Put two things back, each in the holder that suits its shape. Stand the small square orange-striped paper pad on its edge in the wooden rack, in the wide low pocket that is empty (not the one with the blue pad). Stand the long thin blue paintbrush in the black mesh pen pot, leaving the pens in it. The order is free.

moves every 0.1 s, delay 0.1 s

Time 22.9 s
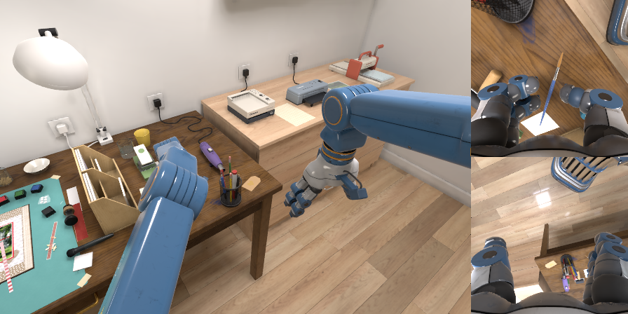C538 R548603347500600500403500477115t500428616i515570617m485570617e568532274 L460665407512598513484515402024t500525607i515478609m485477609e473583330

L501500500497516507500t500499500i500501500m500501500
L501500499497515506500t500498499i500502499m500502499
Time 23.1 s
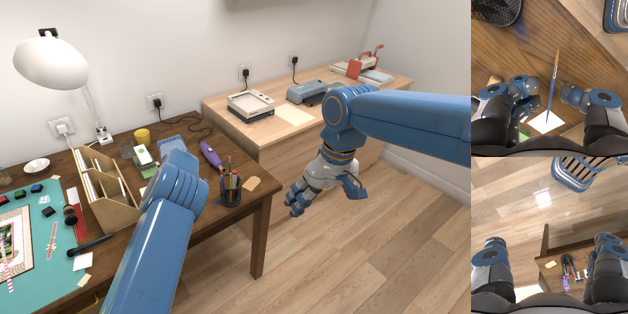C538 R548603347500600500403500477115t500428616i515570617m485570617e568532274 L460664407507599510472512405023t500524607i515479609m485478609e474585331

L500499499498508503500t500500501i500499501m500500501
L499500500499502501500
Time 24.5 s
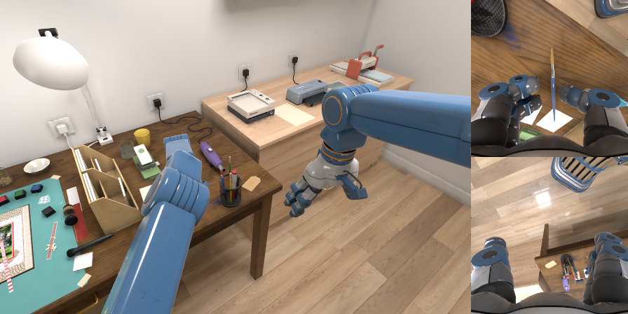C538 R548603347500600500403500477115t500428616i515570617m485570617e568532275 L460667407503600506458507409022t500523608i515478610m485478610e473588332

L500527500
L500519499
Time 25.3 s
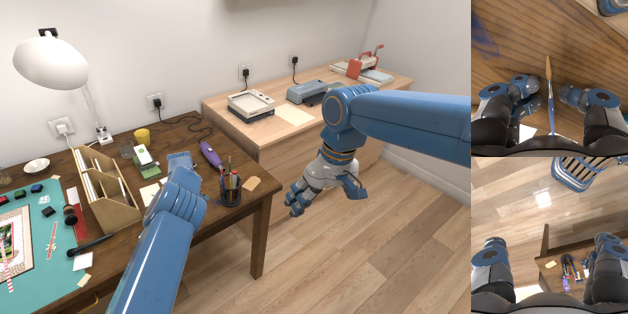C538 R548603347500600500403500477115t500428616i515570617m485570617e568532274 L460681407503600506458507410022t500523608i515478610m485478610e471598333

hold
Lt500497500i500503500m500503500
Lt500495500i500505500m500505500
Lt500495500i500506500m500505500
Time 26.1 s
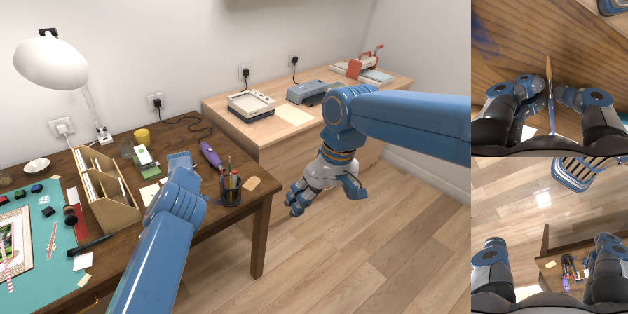C538 R548603347500600500403500477115t500428616i515570617m485570617e568532274 L460681407503600506458507410009t500516608i515485610m485485610e471598333

Lt500495500i500507500m500507501
Lt500494500i500506499m500507500
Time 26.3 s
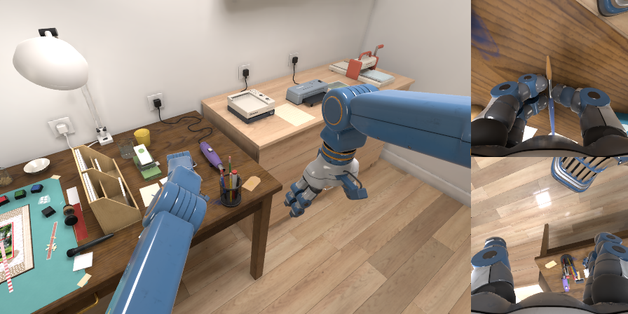C538 R548603347500600500403500477115t500428616i515570617m485570617e568532274 L460681407503600506458507410003t500514608i515489612m485488612e471598333

Lt500499499i500502499m500502499
Lt500498498i500502499m500502499
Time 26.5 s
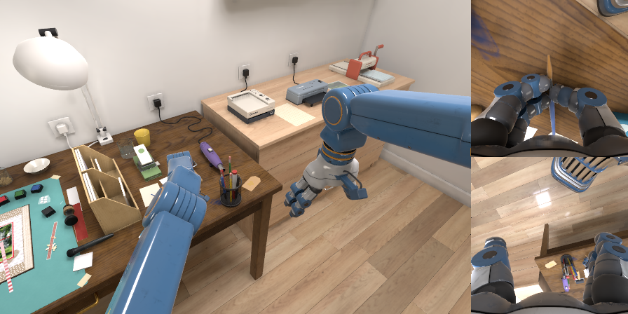C538 R548603347500600500403500477115t500428616i515570617m485570617e568532274 L460681407503600506458507410000t500511609i515492612m485491612e471598333

L500496499m500502498
L500492499t500498498i500502499m500503499
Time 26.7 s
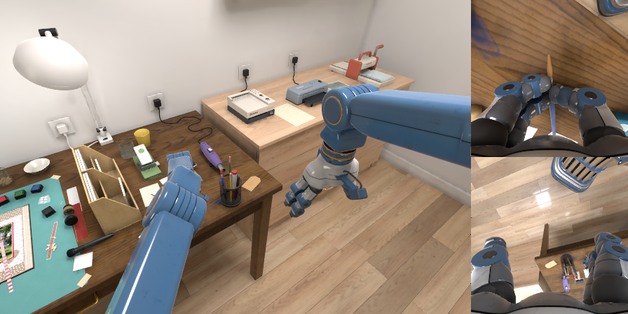C538 R548603347500600500403500477115t500428616i515570617m485570617e568532274 L460680407503600506458507410000t500511607i515492611m485491611e471598333

L500490500
L500489500500499499500m500502499
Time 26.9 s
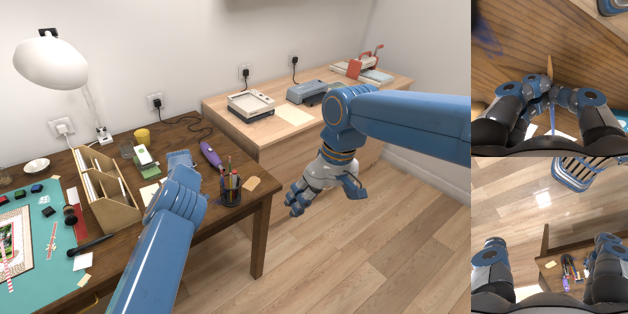C538 R548603347500600500403500477115t500428616i515570617m485570617e568532274 L460678407503600506458507410000t500511607i515493611m485492612e472596333

L499479500500497495500t500498499e499486498
L499467499500496491500m500502498
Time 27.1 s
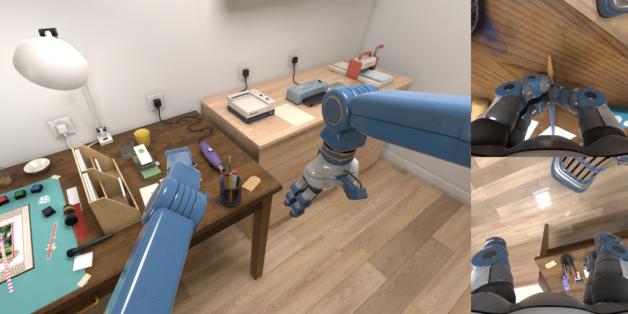C538 R548603347500600500403500477115t500428616i515570617m485570617e568532274 L460676407505600506459507409000t500511607i515493611m485492612e472595333

L500461499500495489500
L500463499500495489500
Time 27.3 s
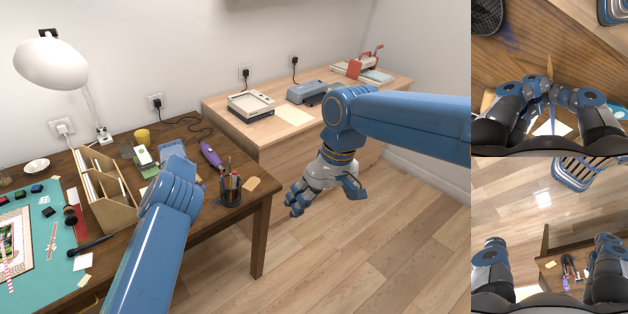C538 R548604347500600500403500477115t500428616i515570617m485570617e568532274 L460668407512599507463511408000t500510607i515493611m485492612e471590332

L500478500500497493500
L500493500
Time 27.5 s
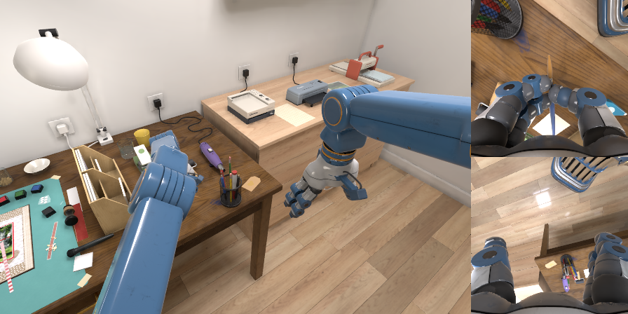C538 R548604347500600500403500477115t500428616i515570617m485570617e568532275 L460660407519598508467514407000t500511607i515493611m485492611e468584332

hold
hold
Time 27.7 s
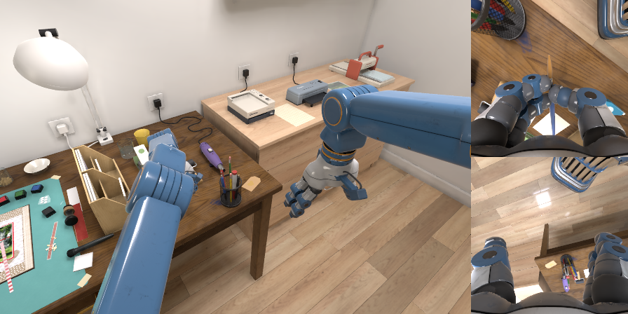C538 R548604347500600500403500477115t500428616i515570617m485570617e568532274 L460660407520598507468514406000t500511607i515493611m485492611e467583331

L502483501500497493500
L505466503500493485500
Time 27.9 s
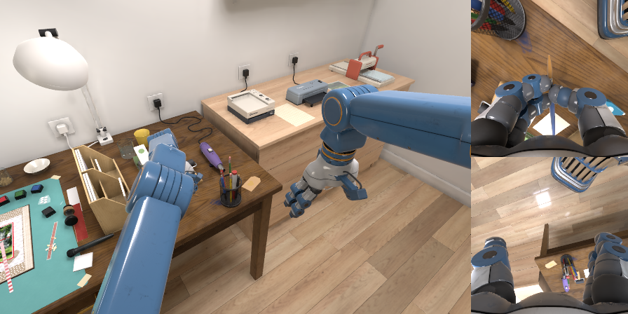C538 R548604347500600500403500477115t500428616i515570617m485570617e568532274 L460659407522597507468514406000t500511607i515493611m485492611e467583331

L506460504500492483500
L507460504500492483500
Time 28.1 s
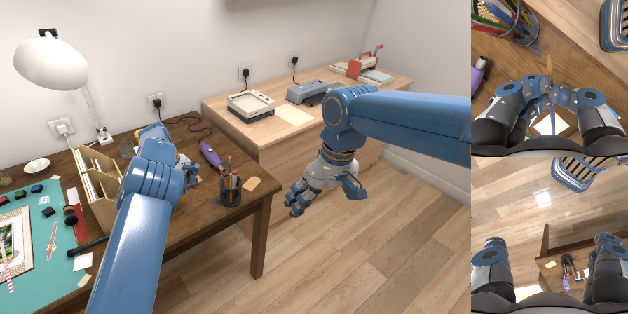C538 R548603347500600500403500477115t500428616i515570617m485570617e568532274 L461650408533594509476518404000t500511607i515493611m485492611e463580331

L507461503500492483500
L507461503500493483500
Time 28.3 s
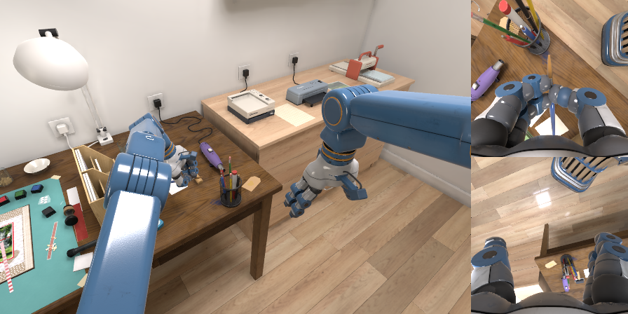C538 R548604347500600500403500477115t500428616i515570617m485570617e568532274 L463641409545589512485520403000t500511607i515493611m485492611e459576330

L507461504500493483500e488492496
L507462504500492483500
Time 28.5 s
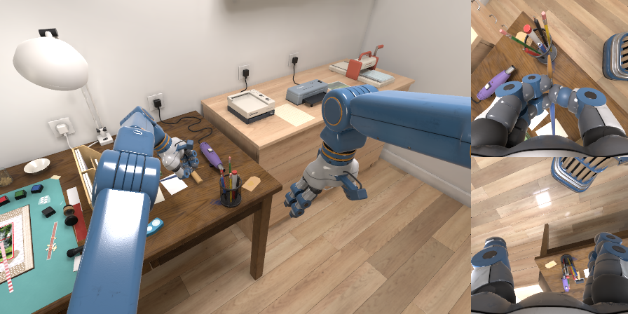C538 R548603347500600500403500477115t500428616i515570617m485570617e568532274 L465633410555582514493522403000t500511607i515493611m485492611e456573329

L508464504500492483500
L509465504500492483500
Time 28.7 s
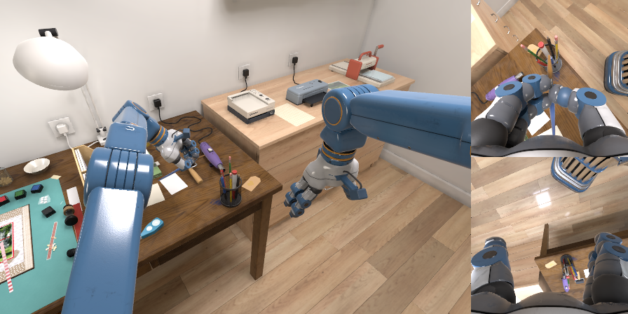C538 R548603347500600500403500477115t500428616i515570617m485570617e568532274 L466624410564575518502522402000t500511607i515493611m485492611e454571328

L509467505500493483500
L510469505500493483500
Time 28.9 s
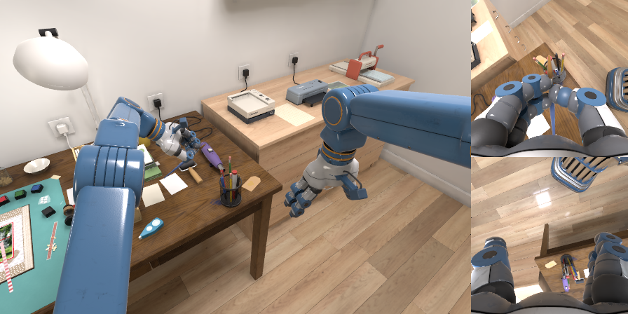C538 R548603347500600500403500477115t500428616i515570617m485570617e568532274 L468617412572566522511521403000t500511607i515493611m485492611e452569327

L511471506500492483500
L513473506500492483500
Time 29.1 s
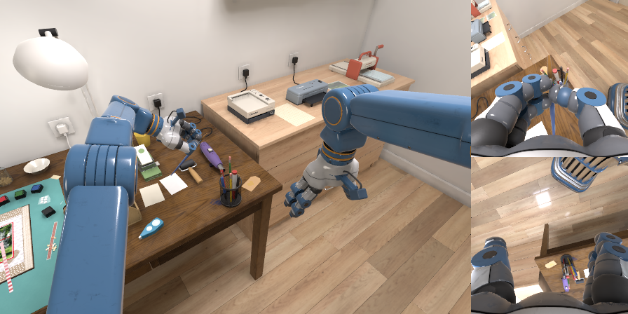C538 R548603347500600500403500477115t500428616i515570617m485570617e568532274 L471610413579556526519519404000t500511607i515492611m485492611e450567326

L514476507500492484500
L515480508500492484500i500503498
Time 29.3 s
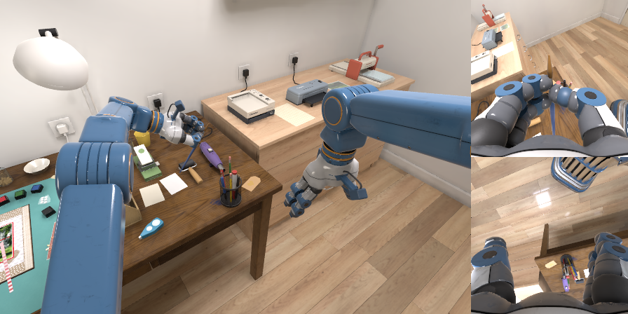C538 R548603347500600500403500477115t500428616i515570617m485570617e568532274 L474604415583545531527516405000t500511607i515492611m485492611e449565325

L518483509500493483500e504497499
L519486509500493483500
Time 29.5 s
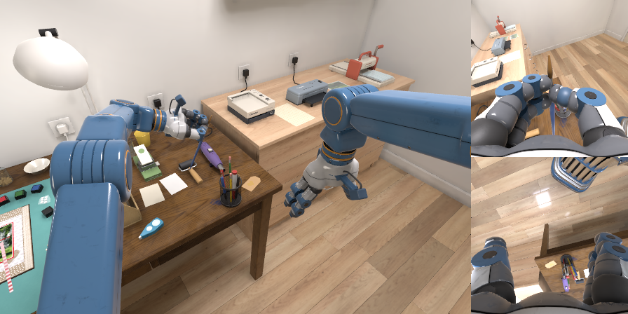C538 R548603347500600500403500477115t500428616i515570617m485570617e568532274 L477600416586535536534511407000t500511607i515493611m485492611e448563324

L520489510501492483500
L520490510501492483500
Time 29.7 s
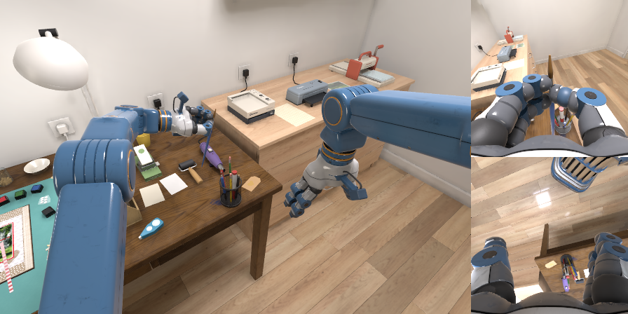C538 R548603347500600500403500477115t500428616i515570617m485570617e568532274 L482597419588523541541507409000t500511608i515493611m485492611e450563324

L520490510500492484500
L519491510500492485500
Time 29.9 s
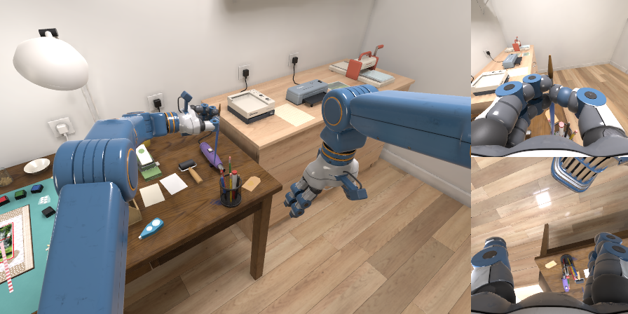C538 R548603347500600500403500477115t500428616i515570617m485570617e568532274 L486595421588511547547501412000t500511608i515493611m485492611e450563324

L511494506500495490500
L503498501
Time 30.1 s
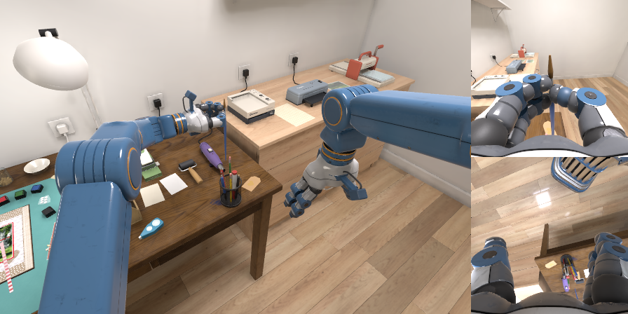C538 R548603347500600500403500477115t500428616i515570617m485570617e568532274 L490593423586502551551496414000t500511608i515493611m485492611e451563324

hold
hold
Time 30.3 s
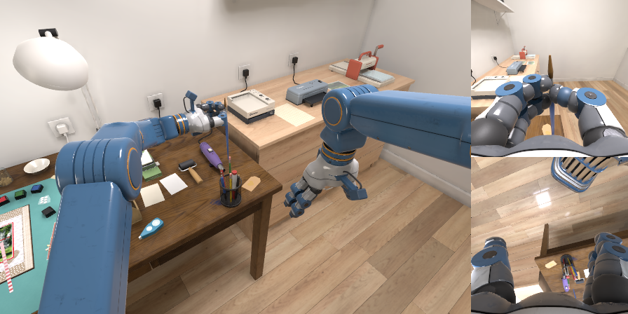C538 R548603347500600500403500477115t500428616i515570617m485570617e568532274 L490593423585501552552495415000t500511608i515493611m485492611e451563324

L499517501
L498535503499500501500
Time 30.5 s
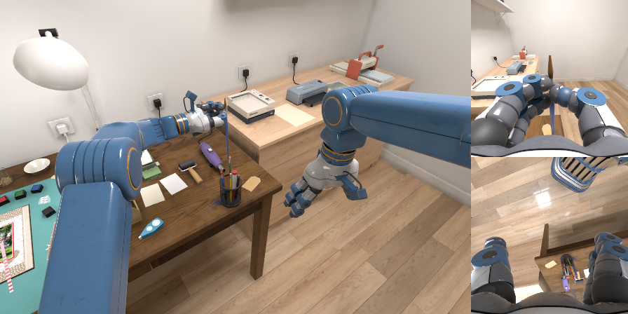C538 R548603347500600500403500477115t500428616i515570617m485570617e568532275 L490594423585501552552495415000t500511608i515493611m485492611e451563324

L497542504
L497540503499500500500
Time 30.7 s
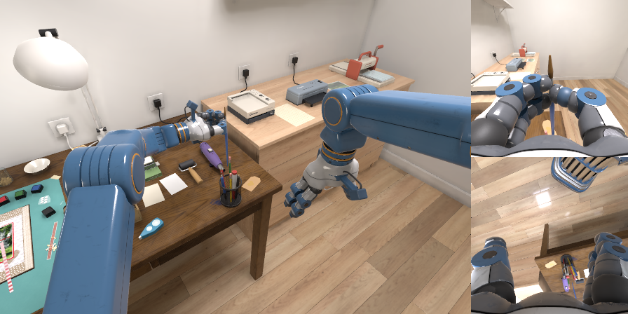C538 R548603347500600500403500477115t500428616i515570617m485570617e568532274 L490603424585502552552495415000t500511608i515493611m485492611e451567326

L498538502499500500500e502526509
L498537502499500501500
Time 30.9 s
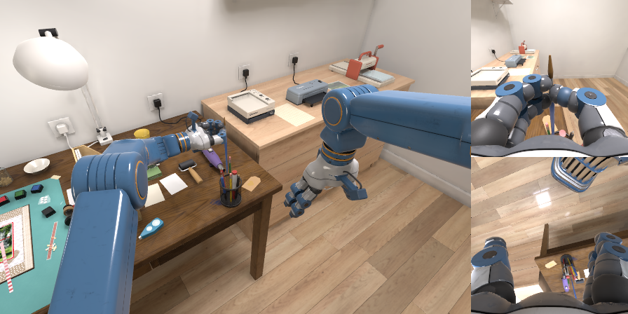C538 R548603347500600500403500477115t500428616i515570617m485570617e568532274 L489612425585503552552494415000t500511608i515493611m485492611e450573328

L499535502
L499533501
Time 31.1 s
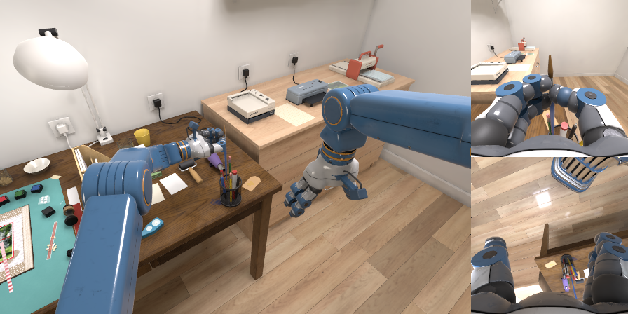C538 R548603347500600500403500477115t500428616i515570617m485570617e568532274 L489620426586504552552494415000t500511608i515493611m485492611e451579330

L499532500
L499531501
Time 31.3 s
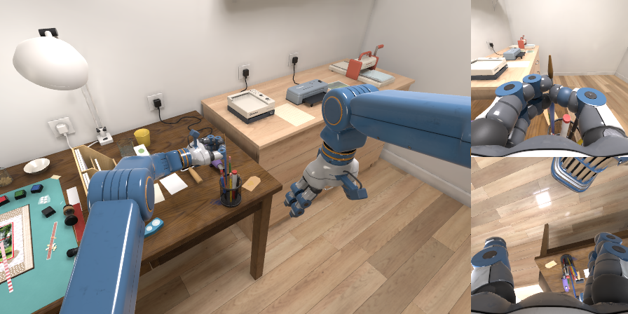C538 R548603347500600500403500477115t500428616i515570617m485570617e568532274 L489628426586504552552494415000t500511608i515493611m485492611e451584332

L499524501
L500515500
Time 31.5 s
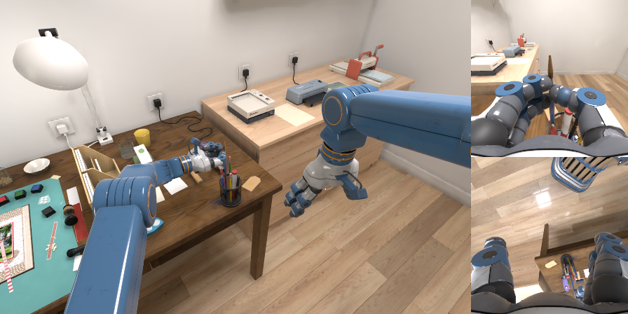C538 R548603347500600500403500477115t500428616i515570617m485570617e568532274 L488635426585504552552494415000t500511608i515493611m485492611e450591332

L500509499
L500507499
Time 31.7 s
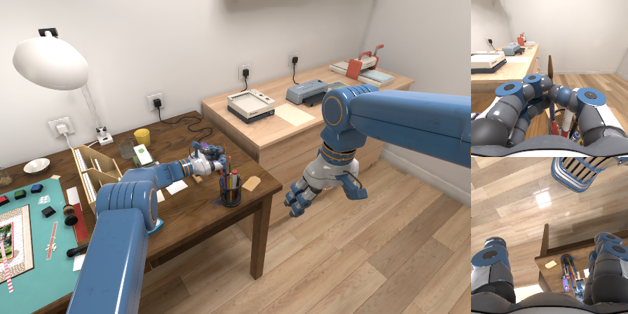C538 R548603347500600500403500477115t500428616i515570617m485570617e568532274 L488638426585504552552494415000t500511608i515493611m485492611e450594333

hold
hold
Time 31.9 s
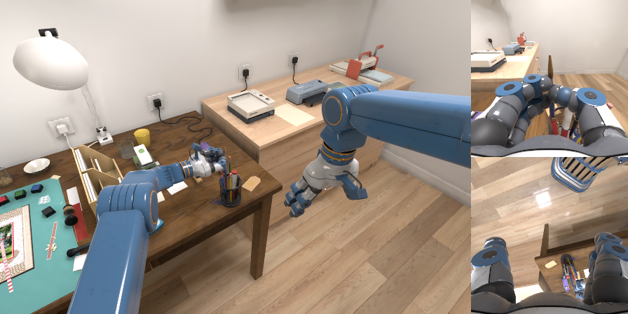C538 R548603347500600500403500477115t500428616i515570617m485570617e568532274 L488639426585504552552494415000t500511608i515493611m485492611e450595333

hold
Li500502499m500502499
L500500500t500499500i500501500m500501500
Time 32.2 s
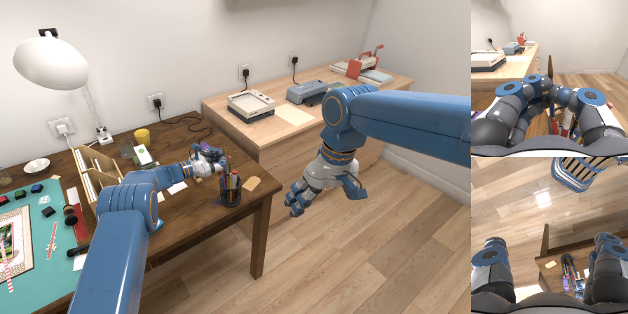C538 R548603347500600500403500477115t500428616i515570617m485570617e568532274 L488639426585504552552494415000t500511608i515493611m485492611e450595333

Lt500501500i500499500m500499500
Lt500502500m500498499
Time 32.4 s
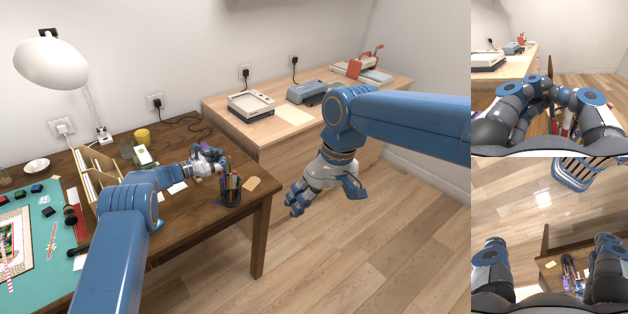C538 R548603347500600500403500477115t500428616i515570617m485570617e568532274 L488639426585504552552494415000t500511608i515493611m485492612e450595333

Lt500503500i500497500m500496498
Lt500506500i500491499m500491500
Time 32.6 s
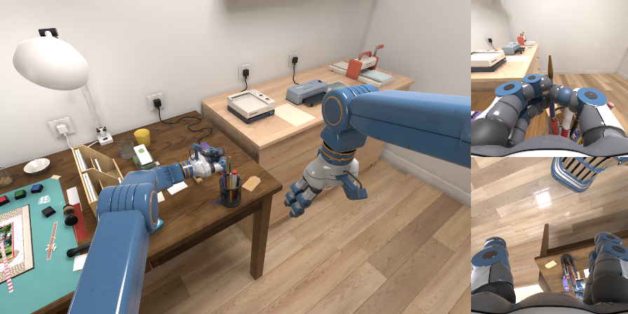C538 R548603347500600500403500477115t500428616i515570617m485570617e568532274 L488639426585504552552494415000t500511608i515492611m485491611e450596333

Lt500510500i500488498m500488500
Li500488499m500490499
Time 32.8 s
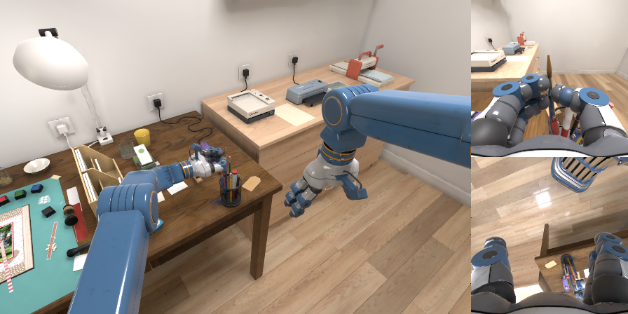C538 R548603347500600500403500477115t500428616i515570617m485570617e568532274 L488639426585504552552494415003t500514608i515489610m485487610e450596333

Li500492499m500494499
hold
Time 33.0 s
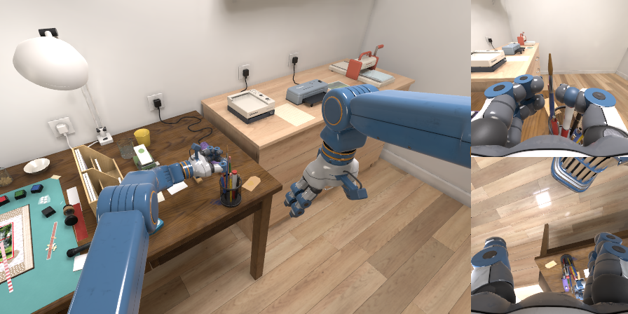C538 R548603347500600500403500477115t500428616i515570617m485570617e568532274 L488639426585504552552494415015t500520608i515482609m485482610e450596333

Li500498500
hold
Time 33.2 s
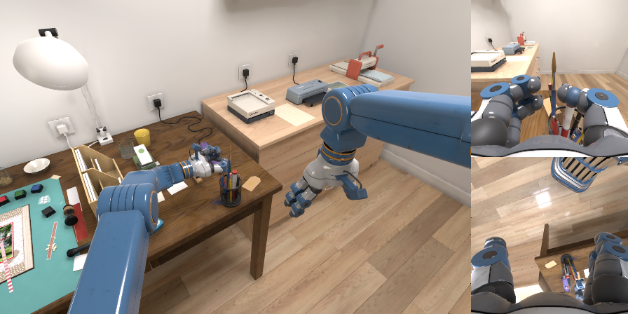C538 R548603347500600500403500477115t500428616i515570617m485570617e568532274 L488639426585504552552494415019t500521608i515480609m485480609e450596333

L499499499
L492496495
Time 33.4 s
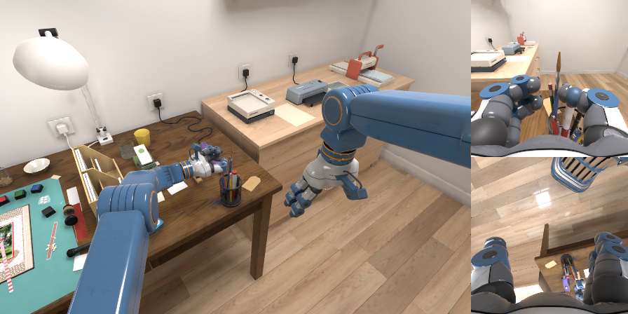C538 R548603347500600500403500477115t500428616i515570617m485570617e568532274 L488639426585504552552494415019t500522608i515480609m485480609e450596333

L485491490
L479485487
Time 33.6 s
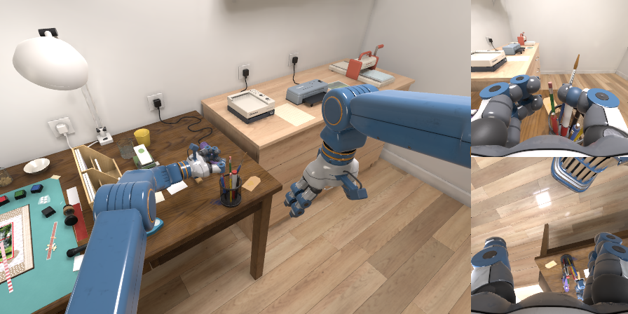C538 R548603347500600500403500477115t500428616i515570617m485570617e568532274 L486638425585504552552494415020t500522608i515480609m485480609e449594333

L475481485e491473494
L472476483
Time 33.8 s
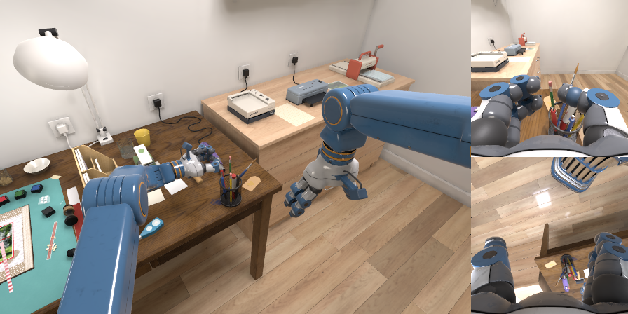C538 R548603347500600500403500477115t500428616i515570617m485570617e568532274 L481634422585504552552494415020t500522608i515480609m485480609e447589332

L470473482
L469473481
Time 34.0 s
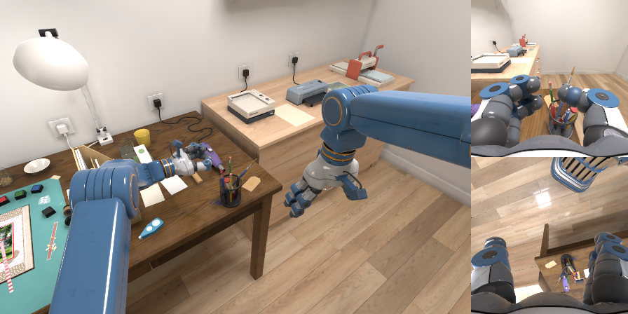C538 R548604347500600500403500477115t500428616i515570617m485570617e568532274 L475629418585504552552494415020t500522608i515480609m485480609e444582330

L471475482
L483484489
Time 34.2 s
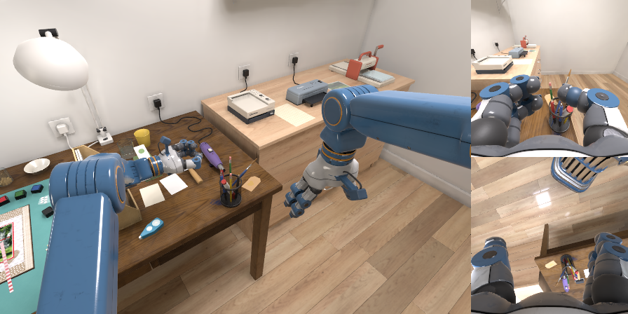C538 R548604347500600500403500477115t500428616i515570617m485570617e568532275 L468623414585504552552494415020t500522608i515480609m485480609e441575327

L495494496
hold
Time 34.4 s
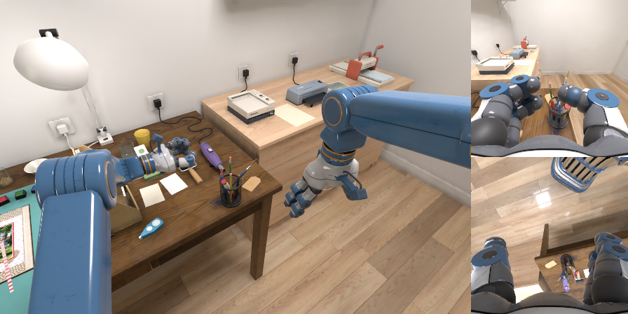C538 R548603347500600500403500477115t500428616i515570617m485570617e568532275 L465620412585504552552494415020t500522608i515480609m485480609e439572326

hold
hold
